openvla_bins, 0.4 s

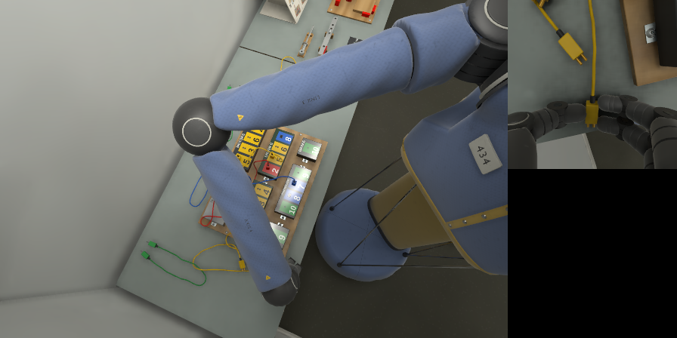R 102 393 1072, 5 32 94, 65 -73 21, 12, tips 0 -18 158, 15 16 160, -15 16 160. Base. Camera 2005, -5 -32 -95

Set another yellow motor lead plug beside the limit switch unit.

127 132 132 128 127 128 0 128 128 128 128 128 128 128 128 128 128 128 128
